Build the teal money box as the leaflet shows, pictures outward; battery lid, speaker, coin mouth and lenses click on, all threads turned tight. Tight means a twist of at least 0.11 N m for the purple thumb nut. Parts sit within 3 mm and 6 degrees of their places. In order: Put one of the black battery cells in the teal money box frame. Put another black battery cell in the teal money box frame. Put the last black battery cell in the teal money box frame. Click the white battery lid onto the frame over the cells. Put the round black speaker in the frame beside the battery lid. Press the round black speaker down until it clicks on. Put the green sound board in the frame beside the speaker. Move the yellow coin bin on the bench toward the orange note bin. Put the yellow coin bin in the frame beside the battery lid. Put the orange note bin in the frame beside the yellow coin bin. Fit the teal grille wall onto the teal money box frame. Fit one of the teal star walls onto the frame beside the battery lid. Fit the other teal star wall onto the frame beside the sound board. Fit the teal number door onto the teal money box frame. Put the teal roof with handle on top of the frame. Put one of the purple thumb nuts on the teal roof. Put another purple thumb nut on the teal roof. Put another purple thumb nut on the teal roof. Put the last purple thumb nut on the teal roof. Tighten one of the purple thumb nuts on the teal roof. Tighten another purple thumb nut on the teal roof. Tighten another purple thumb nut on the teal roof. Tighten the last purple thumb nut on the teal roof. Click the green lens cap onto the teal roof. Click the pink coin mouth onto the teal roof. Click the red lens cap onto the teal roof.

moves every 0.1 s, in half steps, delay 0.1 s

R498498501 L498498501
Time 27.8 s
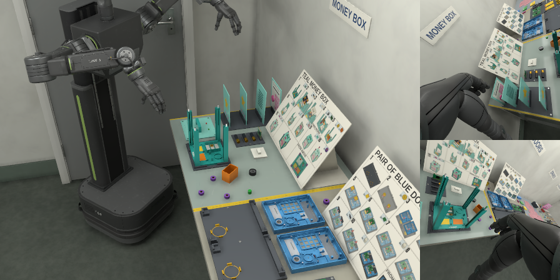C536 R442713608500600500583500444080t513490603i518589604m503590605r489590602l476588586e348671604 L512680705500600500417500555080t513510603i518411604m503410605r489410602l476412586e474647791

R498494501 L498494501
R498480501e503482500 L498480501e500482497
R498460501e503464500 L497460502e500464497
R498444501e503448500 L497444502e500450497
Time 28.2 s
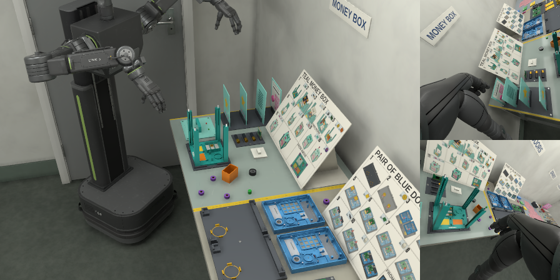C536 R442710607500600500583500444080t513490603i518589604m503590605r489590602l476588586e348669604 L512677705500600500417500555080t513510603i518411604m503410605r489410602l476412586e474644791

R498438504e503444500 L498438504e500446497
R498440504e503446500 L500440503e500446497
R500448503e502448499 L498448501e502448499
R498464501e502456499 L498464501e503456500
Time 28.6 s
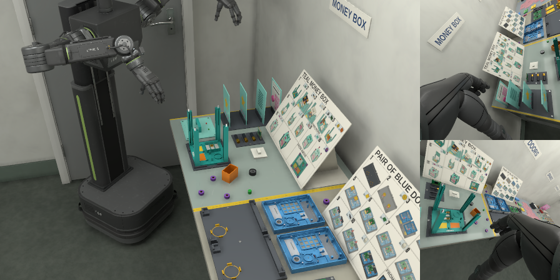C536 R442700608500600500583500444080t513490603i518589604m503590605r489590602l476588586e348660604 L512668705500600500417500555080t513510603i518411604m503410605r489410602l476412586e474635791

hold
hold
hold
hold
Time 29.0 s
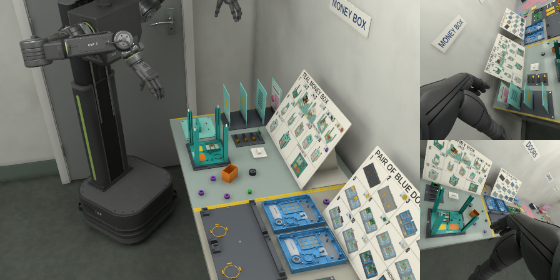C536 R442698608500600500583500444080t513490603i518589604m503590605r489590602l476588586e348657604 L512666705500600500417500555080t513510603i518411604m503410605r489410602l476412586e474632791

B500499501
B502495508
R498498501 B506487520
B512477535
B516468548
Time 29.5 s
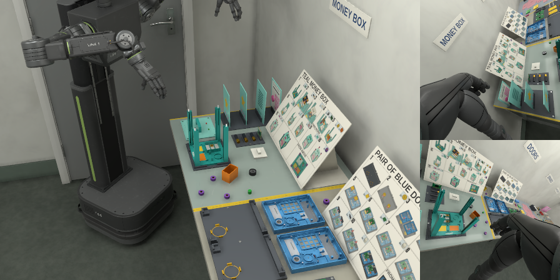C536 R446698608500600500585500448080t513490603i518589604m503590605r489590602l476588586e355657597 L513665708500600500414500552080t513510603i518411604m503410605r489410602l476412586e469632791

B520462558
B523457566
B525454571
B525453573
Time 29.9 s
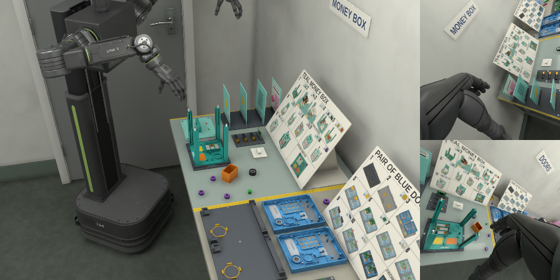C536 R467698603500600500593500464080t513490603i518589604m503590605r489590602l476588586e380657576 L513665713500600500407500535080t513510603i518411604m503410605r489410602l476412586e455632788

B524455572
B523457567
B520462559
B516468549
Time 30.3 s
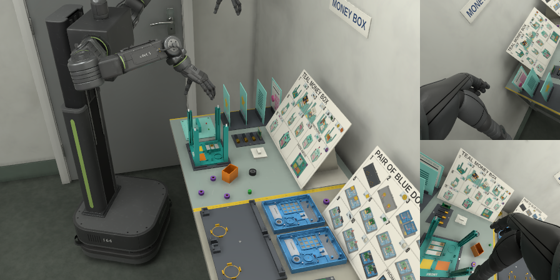C536 R490698603500600500599500485080t513490603i518589604m503590605r489590602l476588586e410656560 L513665721500600500401500515080t513510603i518411604m503410605r489410602l476412586e440632783

B512476537
B508485523
hold
hold
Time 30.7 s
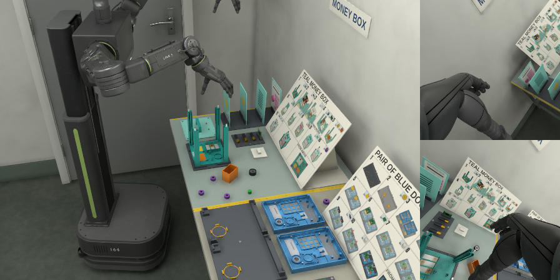C536 R501698605500600500600500494080t513490603i518589604m503590605r489590602l476588586e422656555 L513665724500600500400500505080t513510603i518411604m503410605r489410602l476412586e435632780

hold
hold
hold
hold
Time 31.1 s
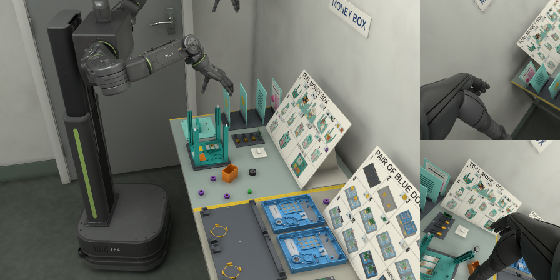C536 R501698606500600500600500494080t513490603i518589604m503590605r489590602l476588586e421657555 L512665725500600500400500506080t513510603i518411604m503410605r489410602l476412586e436632780

Lm500501500
Li498500500m500516499r500509501l500502501
Li497500500m500537488r500536496l502520506
Li496500500m501548468r502554473l505545497
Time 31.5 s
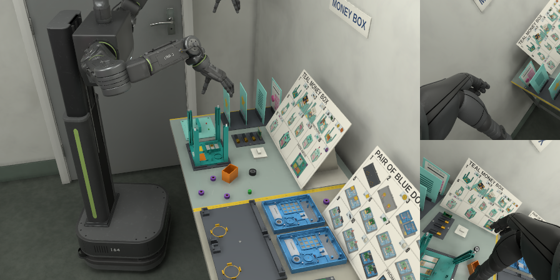C536 R501698605500600500600500494080t513490603i518589604m503590605r489590602l476588586e421657555 L512665725500600500400500506080t513510603i517411604m503419605r489415603l476414587e436632780

Li497500500m502537463r502546457l506552474
Li498500500m502518472r502523461l504535460
hold
Lm500502494r500500493l500501486
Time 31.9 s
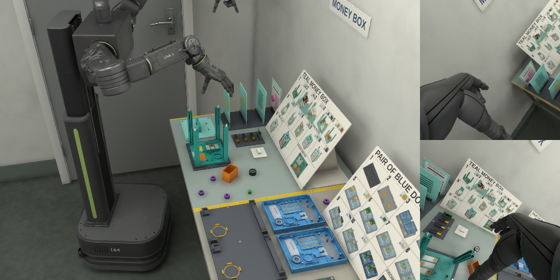C536 R501698605500600500600500494080t513490603i518589604m503590605r489590602l476588586e421657555 L512665725500600500400500506061t513510603i513411604m505463568r491467562l482468559e436632780

Li500501500m500500495r500499495l500499495
L498508487502506499500t500494501i500506501
L502526467506514498500t500489501i500511501
L506546439510524498500t500492501i500508501
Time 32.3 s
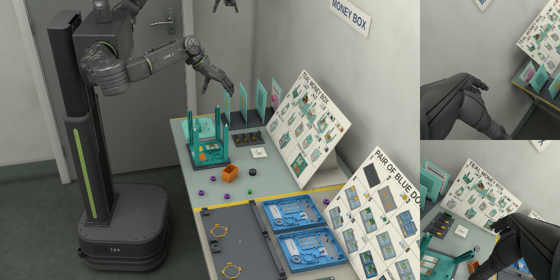C536 R501698605500600500600500494080t513490603i518589604m503590605r489590602l476588586e421657555 L512666724500600501400500507056t513508604i513415605m505464562r491466556l482467550e436632779

L509564415512534496500t500494500i500507500
L512574402515540494500t500497500i500502500e553498451
L512580394514544492500t500487501i500514501m500500499r500500499l501500499e558500443
L510582393514544492500t500497500i500501500m500500501r501500500l501500500e560504436
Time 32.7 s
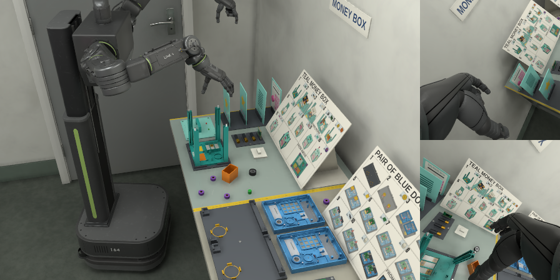C536 R501698605500600500600500494080t513490603i518589604m503590605r489590602l476588586e422656555 L515677710503600509403501526043t513499604i513423605m505463562r491466555l482467550e445632772

L510584393513546491500t500489500i500512500m500500499r500500499l500500499e562512432
L510584393515546490500t500504499i500495499m500500501r500500501l500500501e563516429
L510584393514546488500e562522425
L510584393512546486500t500506500e560526422
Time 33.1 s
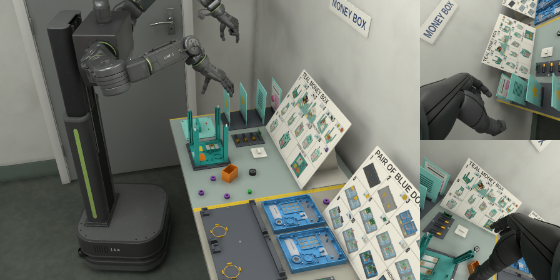C536 R501698605500600500600500494080t513490603i518589604m503590605r489590602l476588586e421656555 L517690693511598516413502550033t513493605i513430605m505463562r492466555l482467550e455634760

L509586394510544486500e557534421
L509586394510544486500e555540418
L509586394510544486500e552546417
L512584394509546484500e549552417
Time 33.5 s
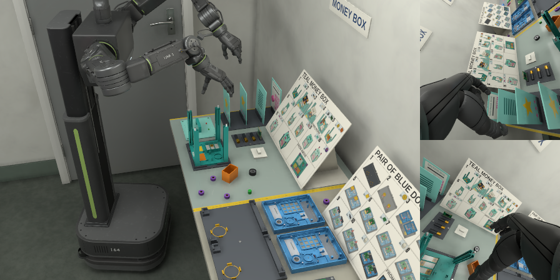C536 R501698605500600500600500494080t513490603i518589604m503590605r489590602l476588586e421657555 L520705675523596518429503570040t513497605i513425605m505463563r492466556l482467550e464639746

L512584394507546483500e546562419
L510584395505546482500e547586431
L509586398505544482500e545608439
L511590404505542482500e538612439
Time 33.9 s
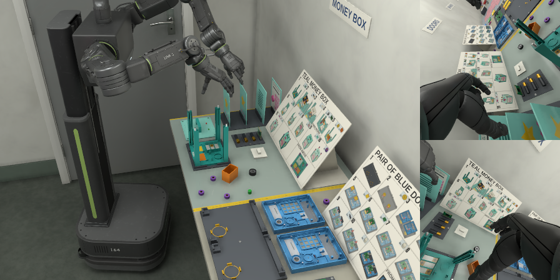C536 R501698605500600500600500494080t513490603i518589604m503590605r489590602l476588586e421657555 L522719656535592516450504587040t513497605i513425605m505463563r492466556l482467550e471651734

L510598410503538483500e527606434
L508606421501534484500e520618442
L506616435501528487500
L506622452500522490500
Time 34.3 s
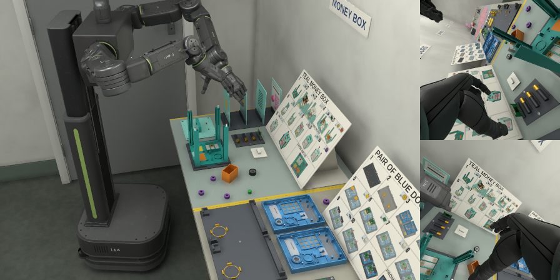C536 R501698605500600500600500494080t513490603i518589604m503590605r489590602l476588586e421657555 L524735641545589509470505595040t513497605i513425605m505463563r492466556l482467550e475670724

L504624468499516491500
L502612482498510494500
L499592491
L497562500
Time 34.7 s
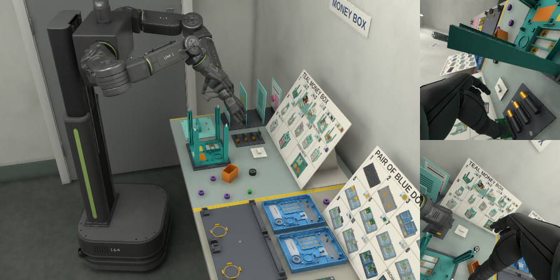C536 R501698605500600500600500494080t513490603i518589604m503590605r489590602l476588586e421656555 L525755635549587505479507598040t513497605i513425605m505463563r492466556l482467550e475686718

L497532502
hold
hold
hold
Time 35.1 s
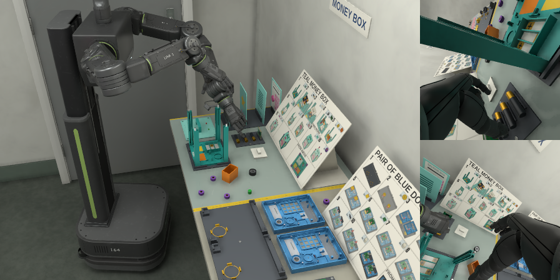C536 R501698605500600500600500494080t513490603i518589604m503590605r489590602l476588586e421656555 L525761635550587504480507598040t513497605i513425605m505463563r492466556l482467550e474690718

hold
hold
hold
L496496505
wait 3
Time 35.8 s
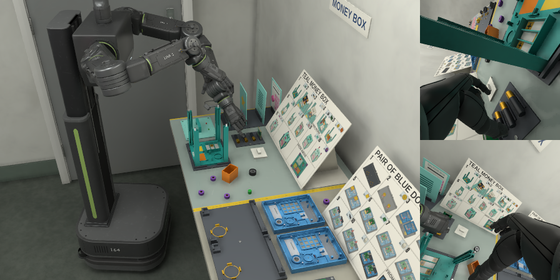C536 R501698605500600500600500494080t513490603i518589604m503590605r489590602l476588586e421656555 L525761635550586504480507598040t513497605i513425605m505463563r492466556l482467550e474689718

L496500501
L487512499500494500500
L478524496500488500500
L475532496500486500500
L481534497500488500500
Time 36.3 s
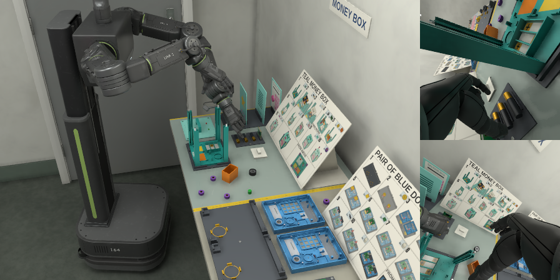C536 R501698605500600500600500494080t513490603i518589604m503590605r489590602l476588586e421656555 L523763635550587506476507597040t513497605i513425605m505463563r492466556l482467550e473693718

L487532499e491526487
L493528500e492520486
L494520502e494512492
L497510502
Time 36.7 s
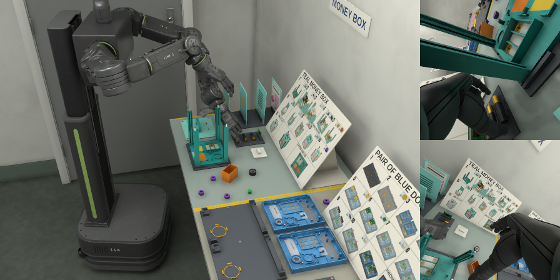C536 R501698605500600500600500494080t513490603i518589604m503590605r489590602l476588586e421656555 L521769634549587508472507596040t513497605i513425605m505463563r492466556l482467550e472697716

hold
hold
L500500503t500497500i499506501
hold
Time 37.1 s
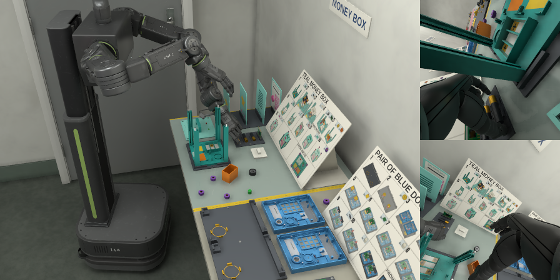C536 R501698605500600500600500494080t513490603i518589604m503590605r489590602l476588586e422656555 L521769634549587509472507596040t512497605i513426605m505463563r492466556l482467550e472697716

Lt501497500i500506500
Lt501496500
Li500503500
Li500505500
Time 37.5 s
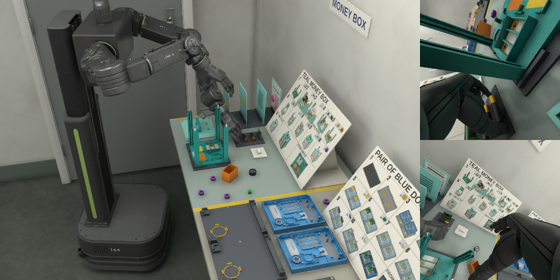C536 R501698605500600500600500494080t513490603i518589604m503590605r489590602l476588586e422656555 L521769634549587509472506596034t511494605i513432605m505463563r492466556l482467550e472697716

Lt501496500
Lt501498500i500502500r500500499
Lt502491500i501507499m500500498r500500498l500500498
Lt502485499i501512498m500500497r500500497
Lt502484499i502514498l501500498
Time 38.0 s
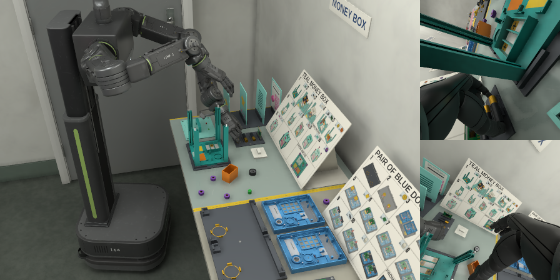C536 R501698605500600500600500494080t513490603i518589604m503590605r489590602l476588586e421656555 L521769634549587509472507596032t511493604i513434605m505463562r492466555l482467550e472697716

Lt502482498i501515497m500500497r500500498l501500498
Lm500500497r500500498
Lr500500498l500500498
Lm500500497r500500498l500500498
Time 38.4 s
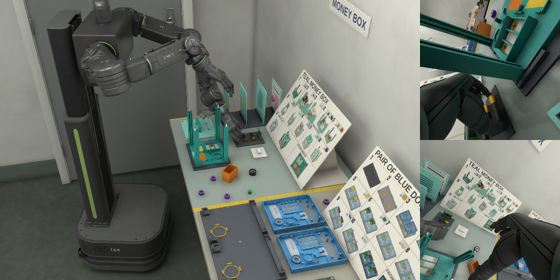C536 R501698605500600500600500494080t513490603i518589604m503590605r489590602l476588586e421656555 L521769634549587509472507596031t512492604i512435605m505463558r492466552l483467547e472697716

hold
L498496501i502516497m500500497r500500498l500500498
L498476501
L498452501
L500416503t501484498m500499498r500499498l500499498
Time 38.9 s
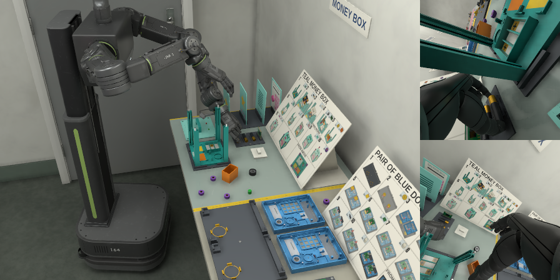C536 R501698605500600500600500494080t513490603i518589604m503590605r489590602l476588586e421656555 L521768634549587508472507596030t512492604i512434605m505463554r492466550l482467545e473695717

L498390504e519424516
L497370502e515404519
L496362501e512400514
L492358499500500503500t500483498r500499499l500499500e505396511
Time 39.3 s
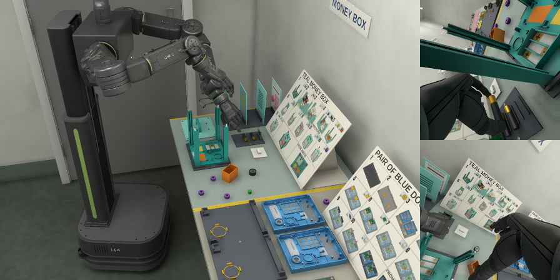C536 R501698605500600500600500494080t513490603i518589604m503590605r489590602l476588586e421656555 L521750634550586508472507596031t512492604i512435605m505462553r492466548l482466543e475681720

L483358493499502506500
L466364482496504512500
L446376472494504519500
L421402457492506527500
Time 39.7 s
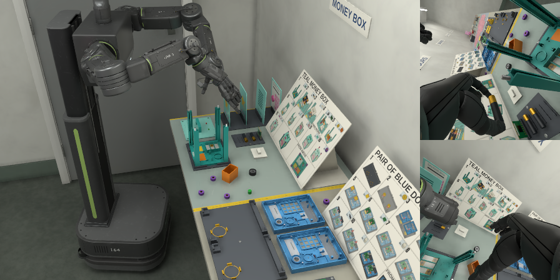C536 R501698605500600500600500494080t513490603i518589604m503590605r489590602l476588586e421656555 L518727632546589507473507596031t512492604i512434605m505462553r492465547l482465543e475666722

L402432447490508534500e492466481
L395476444489510537500e496496473
L401516445488508535500e499520471
L421554457491506529500e502540472
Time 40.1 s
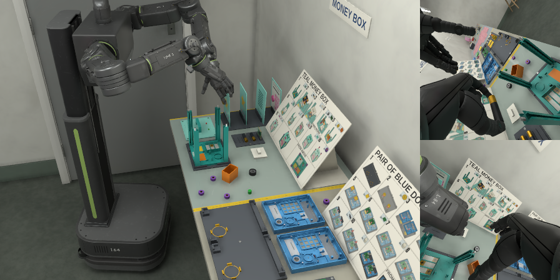C536 R501698605500600500600500494080t513490603i518589604m503590605r489590602l476588586e421656555 L502718623529596500476507597031t512492604i512434605m505462553r492465547l482465543e474663718

L443578471492504520500e504558475
L465594485496504512500e505582487
Re504500502 L480602492e503594490
L489604498e499604498
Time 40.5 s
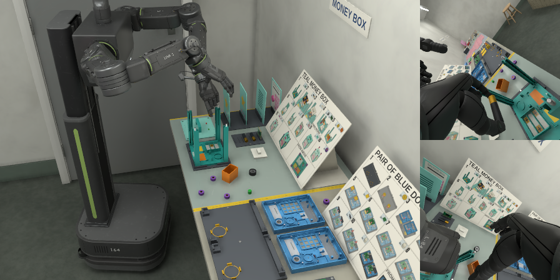C536 R501698605500600500600500494080t513490603i518589604m503590605r489590602l476588586e422656555 L493731618518598496477508597031t512492604i512434605m505462553r492465547l482465543e475674715

L494606502e493610497
L497606502e486616500
L497604502e477618499
L497592502e473606497
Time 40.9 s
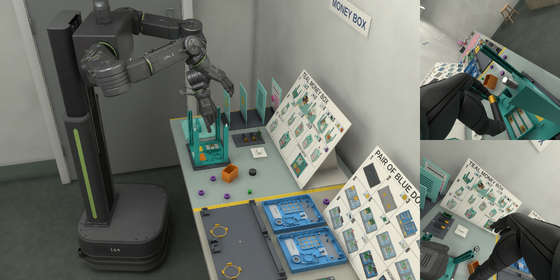C536 R501698605500600500600500494080t513490603i518589604m503590605r489590602l476588586e422657555 L492748617517598496478508597031t511492604i512434605m505462553r492465547l482465543e473693715

L498578504e473588497
L498550504e481556497
hold
hold
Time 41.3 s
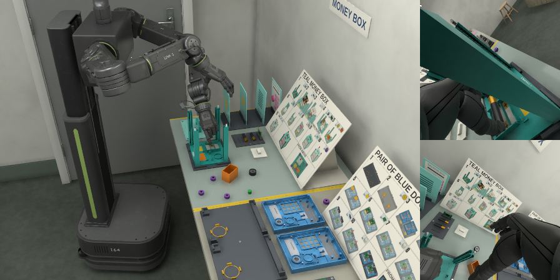C536 R501698605500600500600500494080t513490603i518589604m503590605r489590602l476588586e422657555 L492761618517598496477508597031t511492604i512434605m505462553r492465547l482465543e469704715

hold
hold
L496506501498498501500
L493512500497496500500e490524500
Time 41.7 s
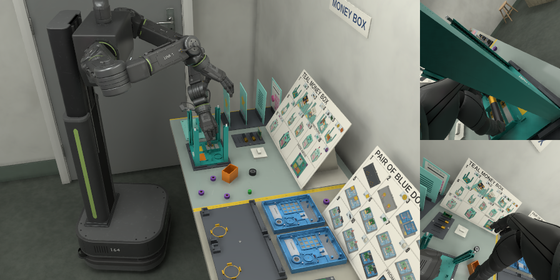C536 R501698605500600500600500494080t513490603i518589604m503590605r489590602l476588586e422657555 L492761618517598496477508597031t511492604i512434605m505462553r492465547l482465543e469705715

L493516500497496500500e486532500
L495514503e487530502
L498510504
Lt500488499i501512498r500499500
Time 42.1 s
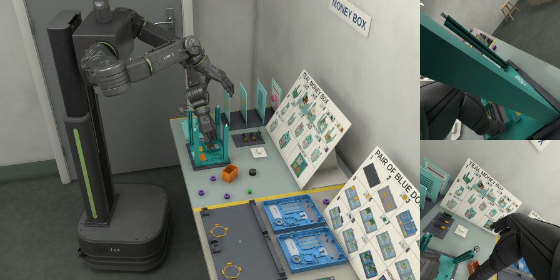C536 R501698605500600500600500494080t513490603i518589604m503590605r489590602l476588586e422656555 L491764617517598495476509597031t511492604i512434605m505462553r492465547l482465543e467709715

Lt500496500i500504500
Lt500501500i500499500r500501500
Li500499500r500501500
Lt500502500i500498500
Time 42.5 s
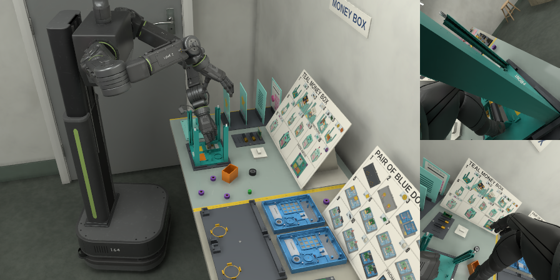C536 R501698605500600500600500494080t513490603i518589604m503590605r489590602l476588586e422657555 L492764617517598495476509597033t511493604i512433605m505462553r492465547l482465543e467709715

Lt500503500i500498500
Lt501504500i500497500
Li500498500
Lt501502500
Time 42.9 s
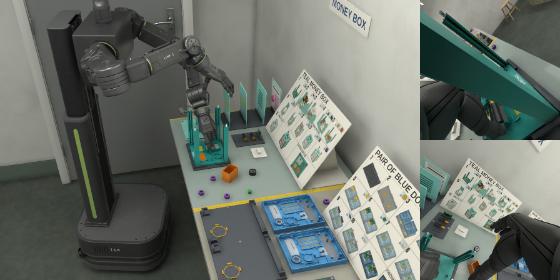C536 R501698605500600500600500494080t513490603i518589604m503590605r489590602l476588586e422657555 L492764618517598495476509597038t511497604i512430605m505462553r492465547l482465543e467709715

Lt501500500
Lt500497500i500498500m500501504r500500502l500501501
Lm500502506r500501505l501502503
Lt500497500m500501506l501502505
Lt501497500m500500505
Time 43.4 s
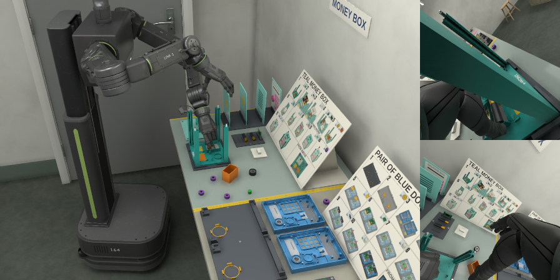C536 R501698605500600500600500494080t513490603i518589604m503590605r489590602l476588586e422657555 L492764618517598495476509597037t512496604i512428605m505464558r492466551l482467546e467709715

hold
L498490501t501497501r500500502
L498474501t501497501l500500501
L498468501
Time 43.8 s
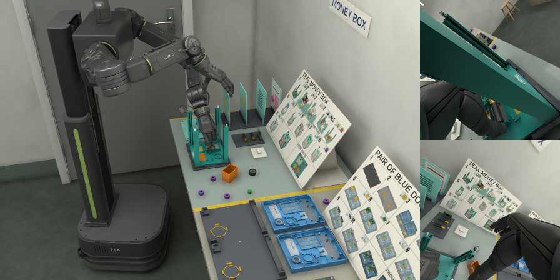C536 R501698605500600500600500494080t513490603i518589604m503590605r489590602l476588586e422657555 L492763618517598495476509597035t513494605i512428605m505464561r492466553l482467548e468709715

L497476502t500499500
hold
Lt500501500m500500501r499500501l500500501
hold
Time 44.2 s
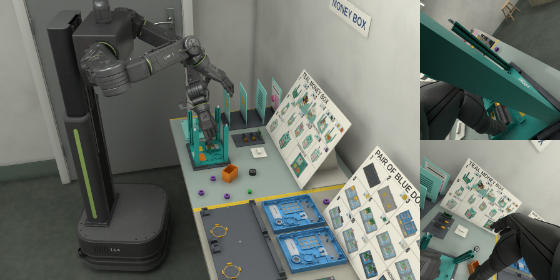C536 R501698605500600500600500494080t513490603i518589604m503590605r489590602l476588586e422657555 L492760618517598495476509597035t513493605i512428605m505464561r491466555l482467550e468708716

Lm500500501
L498498501m500500501r500500501
Ri499500500m500494500r500499500
Ri497500500m500472495r500483501l501493503
Ri496500500m501453477r501456489l503469505
Ri496500500m502455463r502446464l506449489
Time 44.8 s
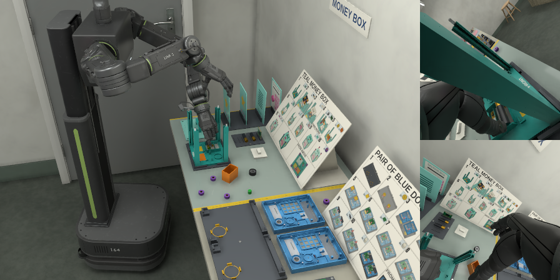C536 R501698605500600500600500494073t513490603i515589604m503563600r490572603l477578590e422657555 L492760617517598495476509597035t513494605i512428605m505464562r492466555l482467550e468708716

Rm502474466r502462455l505453465
Rr501485464l504475460
Rm500498492l501495474
Rm500499495r500500496l500501491
